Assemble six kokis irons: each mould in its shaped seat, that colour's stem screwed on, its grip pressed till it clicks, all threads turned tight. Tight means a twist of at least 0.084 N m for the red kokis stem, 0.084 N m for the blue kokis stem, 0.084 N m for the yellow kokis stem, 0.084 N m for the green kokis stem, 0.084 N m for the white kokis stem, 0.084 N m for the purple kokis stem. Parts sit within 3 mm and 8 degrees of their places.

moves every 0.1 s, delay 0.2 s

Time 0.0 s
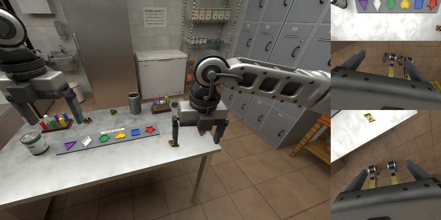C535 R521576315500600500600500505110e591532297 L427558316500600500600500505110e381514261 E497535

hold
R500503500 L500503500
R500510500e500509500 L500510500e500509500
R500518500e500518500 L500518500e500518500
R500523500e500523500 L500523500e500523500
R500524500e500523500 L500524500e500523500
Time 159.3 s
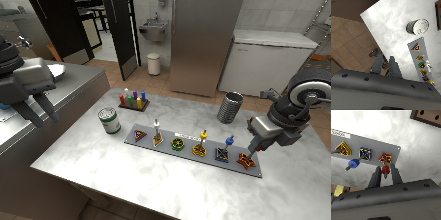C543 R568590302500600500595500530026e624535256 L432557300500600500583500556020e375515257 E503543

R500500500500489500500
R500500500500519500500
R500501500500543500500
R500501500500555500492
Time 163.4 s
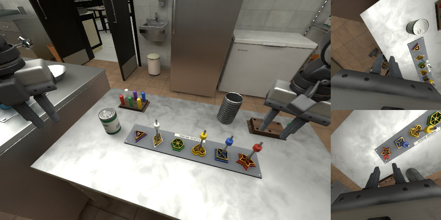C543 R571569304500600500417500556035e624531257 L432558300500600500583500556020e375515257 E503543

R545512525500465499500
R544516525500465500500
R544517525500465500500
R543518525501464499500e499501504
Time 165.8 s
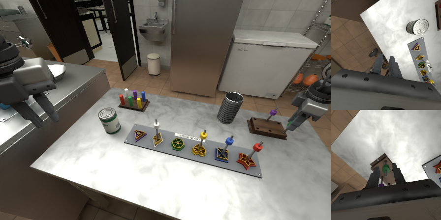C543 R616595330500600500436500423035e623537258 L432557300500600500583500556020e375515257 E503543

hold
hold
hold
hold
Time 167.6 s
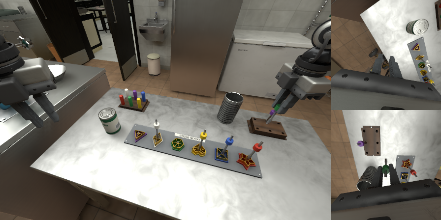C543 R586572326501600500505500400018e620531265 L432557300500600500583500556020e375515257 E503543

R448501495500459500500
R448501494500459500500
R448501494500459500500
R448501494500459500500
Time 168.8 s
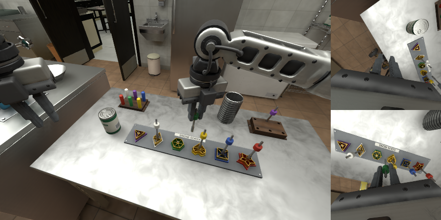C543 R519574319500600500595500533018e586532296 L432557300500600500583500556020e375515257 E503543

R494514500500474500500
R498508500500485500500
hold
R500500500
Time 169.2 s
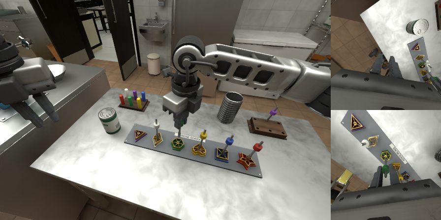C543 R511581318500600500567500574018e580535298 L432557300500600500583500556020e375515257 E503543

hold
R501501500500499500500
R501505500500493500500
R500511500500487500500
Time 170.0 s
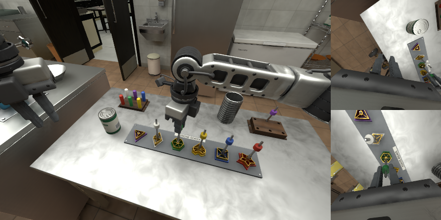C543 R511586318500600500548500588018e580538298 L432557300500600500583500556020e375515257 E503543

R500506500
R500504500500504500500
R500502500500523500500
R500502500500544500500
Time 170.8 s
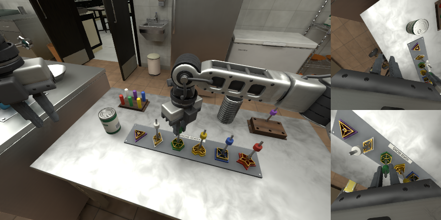C543 R511589318500600500588500548018e580540297 L432557300500600500583500556020e375515257 E503543

R501502500500557500500
R500502500500558499500
R500502500500558499500
R501502500500557500500
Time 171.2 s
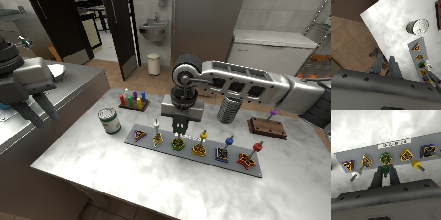C543 R511589318499600500595501468018e580542297 L432557300500600500583500556020e375515257 E503543

R501503500500557500500
R501502500500558500500
R500502500499558500500
R500502500499557500500
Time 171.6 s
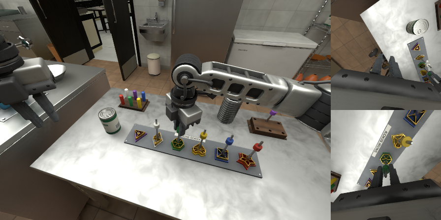C543 R511589318500600500540501408018e580544297 L432557300500600500583500556020e375515257 E503543

R500503500500557500500
R500503500500558500500
R500503500499558500500
R500503500500557500500e502496500
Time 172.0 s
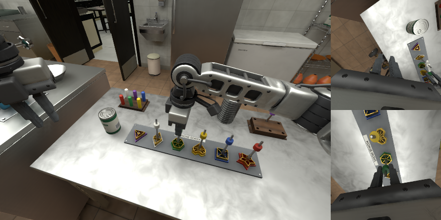C543 R511589318500600501459501409018e579546297 L432557300500600500583500556020e375515257 E503543

R500503499500557500500
R500503500500558501500
R500503500500558501500
R500503500500557501500e502502499
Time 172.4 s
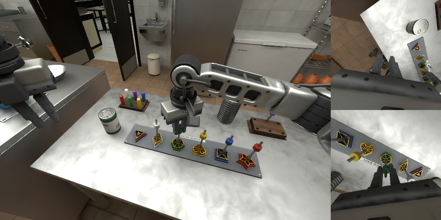C543 R511590318500600500405500470018e579546297 L432557300500600500583500556020e375515257 E503543

R500503500500557501500e502493501
R500503500500557500500
R500503500500558500500
R500503500500558501500
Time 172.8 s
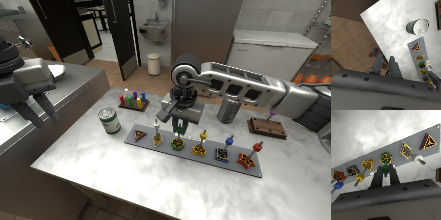C543 R511590318500600500413500550018e579545297 L432557300500600500583500556020e375515257 E503543

R500503500501557500500
R500503500500553500500
R500503500500534500500
R500503500501514500500
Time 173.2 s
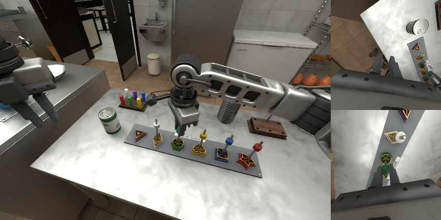C543 R511590318500600500478500598018e579547297 L432557300500600500583500556020e375515257 E503543

hold
hold
R500503500500477500510
R500503500500454500508
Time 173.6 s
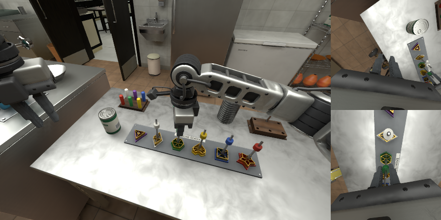C543 R511590318500600500499500600018e578548297 L432557300500600500583500556020e375515257 E503543

R500502500500445500500
R500500500500444500500
R500500500500444500500
R500500501500444501500
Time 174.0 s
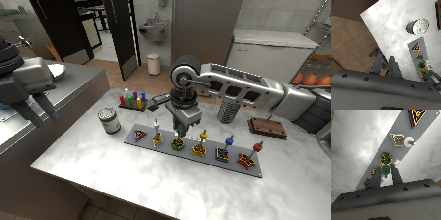C543 R511590318500600500440500580026e579547297 L432557300500600500583500556020e375515257 E503543

R500499500500444501500
R500500500500444500500
R500500500501444500500
R500500500500444500500
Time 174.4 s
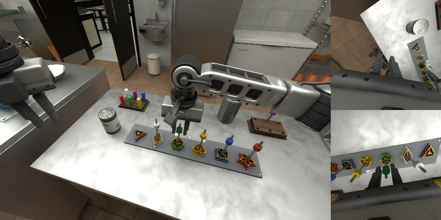C543 R511590318500600500401500510026e579544297 L432557300500600500583500556020e375515257 E503543

R500500500500444500500
R500500500500444500500
R500500500500444500500
R500500500500444500500
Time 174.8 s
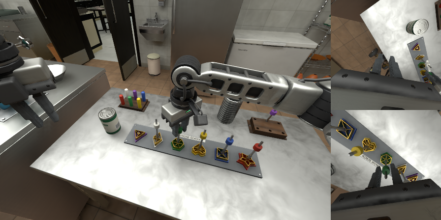C543 R511590318500600500425500434026e580542297 L432557300500600500583500556020e375515257 E503543

R500500500500444500500
R500500500500444500500
R500500500500444500500
R500500500500444500500
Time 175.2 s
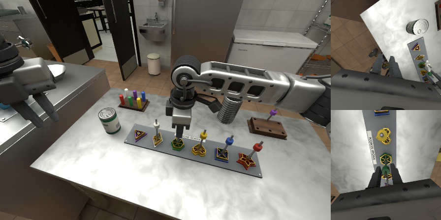C543 R511590318500600500498500400026e580540297 L432557300500600500583500556020e375515257 E503543

R500500500500444500500
R500500500500444500500
R500500500500444500500
R500500500500444500500
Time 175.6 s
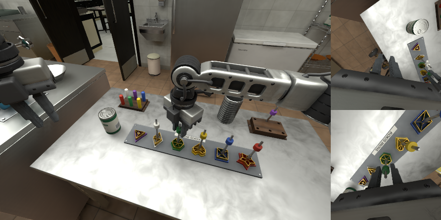C543 R511590318500600500572500431026e580539298 L432557300500600500583500556020e375515257 E503543

R500500500500444500500
R500500500500444500500
R500500500500444500500
R500500500500444500500
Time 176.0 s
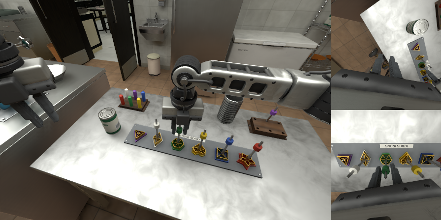C543 R511590318500600500600500506026e580538298 L432557300500600500583500556020e375515257 E503543

R500500500500444499500
R500500500500447499486
R500500500500465500500
R500500500500488500500
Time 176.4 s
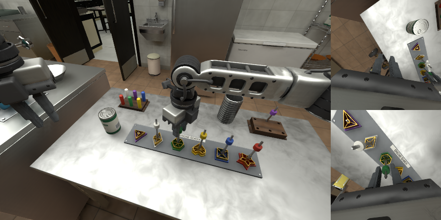C543 R511590318500600500563500578026e580537298 L432557300500600500583500556020e375515257 E503543

R500500500500519500500
R500500500500543500492
R500500500500555500500
R500500501500557500500
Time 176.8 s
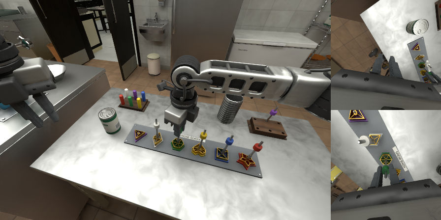C543 R511590318500600500563500578018e580536298 L432557300500600500583500556020e375515257 E503543

R501500500500556500500
R501500500500556500500
R501500500500557500500
R500500500500557499500
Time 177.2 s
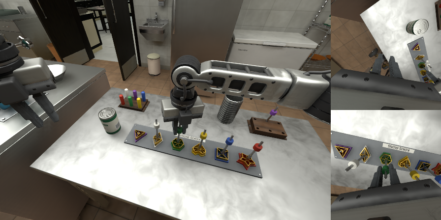C543 R511590318500600500600500506018e580538298 L432557300500600500583500556020e375515257 E503543

R500500500500557499500
R500500500500557499500
R501500500500556500500
R501500500500556500500
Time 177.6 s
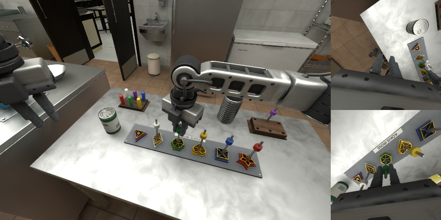C543 R511590318500600500571500430018e580539298 L432557300500600500583500556020e375515257 E503543

R501500500500557500500
R500500500500557499500
R500500500500556499500
R500500500500556500500
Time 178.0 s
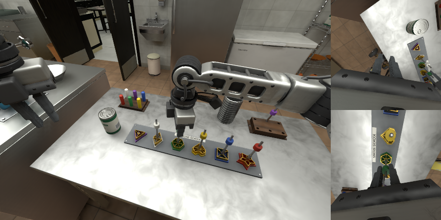C543 R511590318499600500496500400018e580541297 L432557300500600500583500556020e375515257 E503543

R500500500500557500500
R500500500500557500500
R500500500500557500500
R500500500500557500500
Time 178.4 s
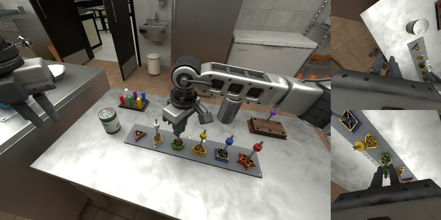C543 R511590318500600500423500436018e580542297 L432557300500600500583500556020e375515257 E503543

R500500500500556500500
R500500500500556500500
R500501500500557500500
R500501500500557500500
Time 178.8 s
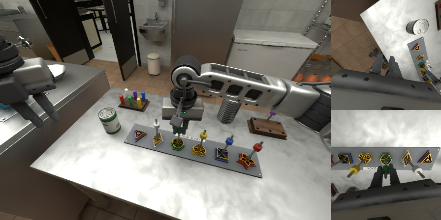C543 R511590318500600500401500514018e579544297 L432557300500600500583500556020e375515257 E503543

R500501500500556500500e501503499
R500501500500556500500
R500501500500557500500
R500501500500553500500
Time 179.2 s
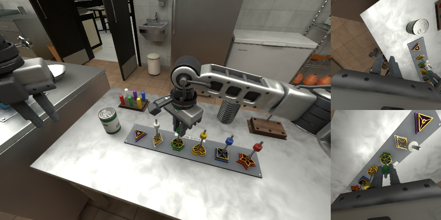C543 R511591318500600500443500582018e579546297 L432557300500600500583500556020e375515257 E503543

R500501500500534500500
hold
hold
hold
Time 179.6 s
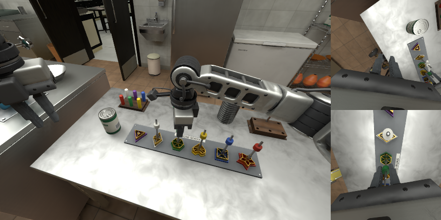C543 R511591318500600500501500600018e578548296 L432557300500600500583500556020e375515257 E503543

R500500500500477500510
R500500500500454500508
R500500500501444500500
R500500500501444500500
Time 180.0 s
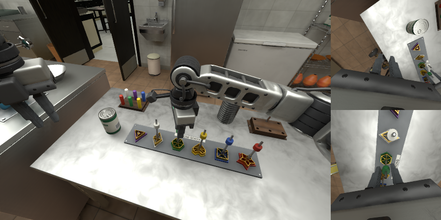C543 R511591318500600499479501598028e578548296 L432557300500600500583500556020e375515257 E503543

R500500500500444500500
R500500500500444500500
R500500500500443500500
R500500500500443500500
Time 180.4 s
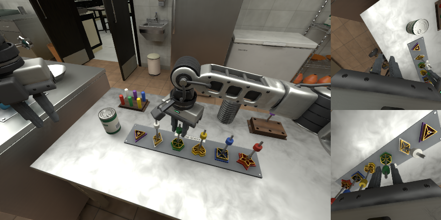C543 R511591318500600500414500551026e579545297 L432557300500600500583500556020e375515257 E503543

R500500500500444500500
R500500500500444500500
R500500500500444500500
R500500500500444500500
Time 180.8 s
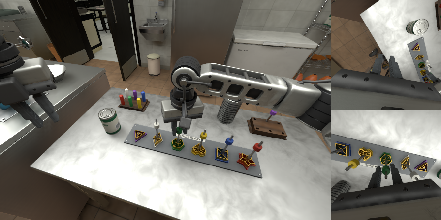C543 R511591318500600500404500471026e580543297 L432557300500600500583500556020e375515257 E503543

R500500500500444500500
R501500500500444500500
R501500500500444500500
R500500500500443500500
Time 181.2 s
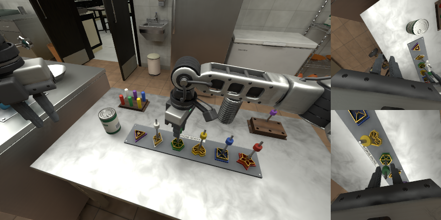C543 R511591318500600500457500410026e580541297 L432557300500600500583500556020e375515257 E503543

R499500500500443500500
R500500500500444500500
R500500500500444500500
R500500500500444500500
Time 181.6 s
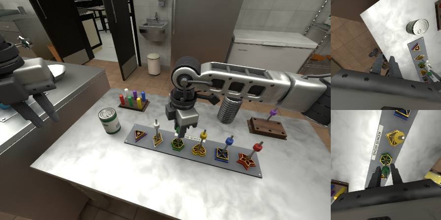C543 R511591318500600500538500407026e580540297 L432557300500600500583500556020e375515257 E503543

R500500500500444500500
R500500500500444500500
R500500500500443500500
R500500500500443500500
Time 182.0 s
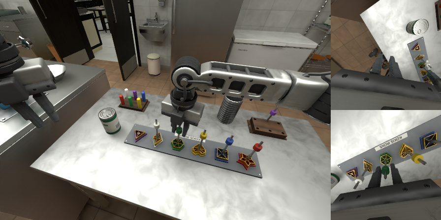C543 R511591318500600500594500465026e580538298 L432557300500600500583500556020e375515257 E503543

R500500500500444500500
R500500500501444500500
R500500501501444500500
R500500500500447499486
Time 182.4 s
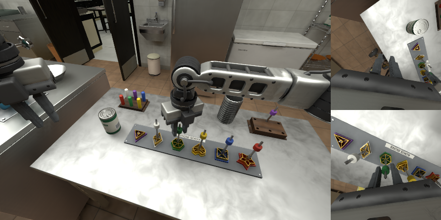C543 R511591318500600500589500546026e580537298 L432557300500600500583500556020e375515257 E503543

R500500500500465499500
R500500500500488500500
R500500500500519500500
R500500500500544500492
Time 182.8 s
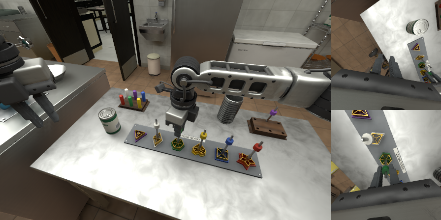C543 R511591318500600500546500589018e580536298 L432557300500600500583500556020e375515257 E503543

R500500500500555500500
R500500500500556501500
R500500500500556501500
R500500500500557500500
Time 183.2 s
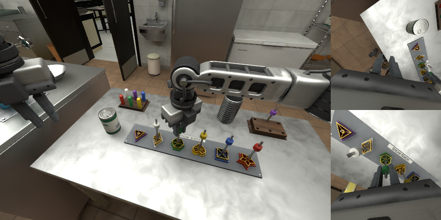C543 R511591318500600500589500546018e580537298 L432557300500600500583500556020e375515257 E503543

R500500500500557500500
R500500500500556500500
R500500501500556500500
R500500501501557500500
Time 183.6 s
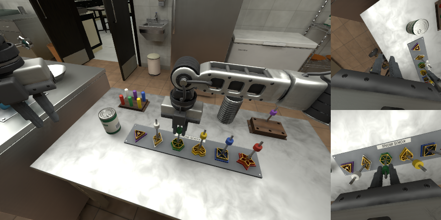C543 R511591318500600500594500465018e580538298 L432557300500600500583500556020e375515257 E503543

R500500500501557500500
R501500500501557500500
R501500501501557500500
R501500501500557500500
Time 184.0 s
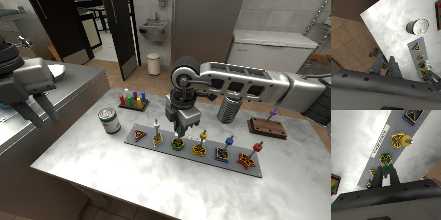C543 R511591318500600500537500407018e580540298 L432557300500600500583500556020e375515257 E503543

R501500501500556499500
R501500500500556499500
R501500500501557499500
R501500500500557499500
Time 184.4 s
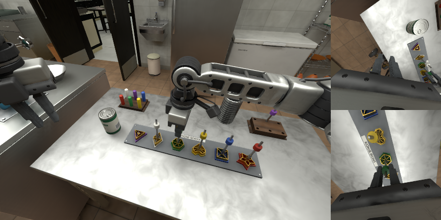C543 R511591318499600499456499410018e580542297 L432557300500600500583500556020e375515257 E503543

R501500500500557499500
R500500500500557499500
R500500500500556499500
R501500500500553499500
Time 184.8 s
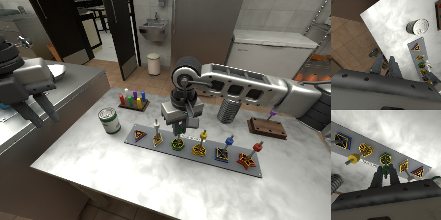C543 R511591318499600500404499473018e580544297 L432557300500600500583500556020e375515257 E503543

R501500500500534499500
hold
hold
R501500500500502500500
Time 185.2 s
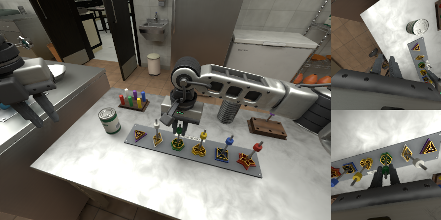C543 R511591318500600500405500531018e579545297 L432557300500600500583500556020e375515257 E503543

hold
R500500500500502500510
hold
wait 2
R500499500
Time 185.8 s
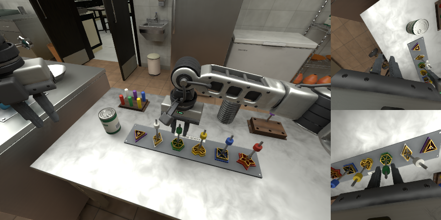C543 R511591318500600500405500533028e579545297 L432557300500600500583500556020e375515257 E503543

R500490500e500490502
R500479500e499486503
R500465500e499474504
R503455500500498500507e502462503
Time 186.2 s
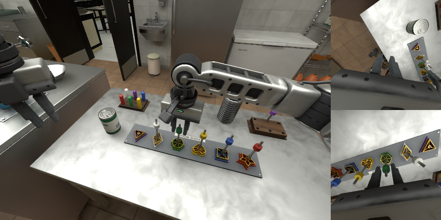C543 R511588318500600500406500533028e579544297 L432557300500600500583500556020e375515257 E503543

R515454504500493500500e512457497
R530461508499488500500e522468491
R543476512499482500500e532475484
R550490514500477500500e535489481
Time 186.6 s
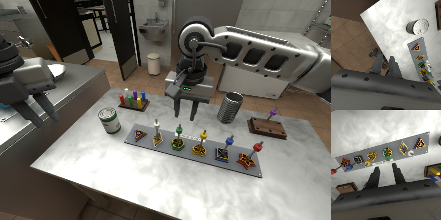C543 R515571319500600501404500527035e582530297 L432557300500600500583500555020e375516257 E503543

R553500515500475500500e534500480
R554506515500475500500
R554509516500475500500
R554509516500475500500
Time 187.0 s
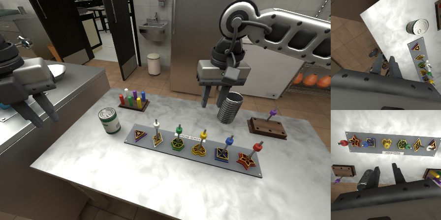C543 R536566325500600500400500494035e596524290 L432557300500600500583500556020e375515257 E503543

R554509515500475499500
R554509515501475499500
R553509515500475500500
R553509515500475500500
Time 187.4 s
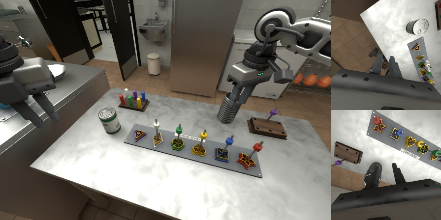C543 R560570332500600500409500459035e607528281 L432557300500600500583500556020e375515257 E503543

R553509515500474499500
R553508515501474499500
R553509515500475500500
R552509515500475500500
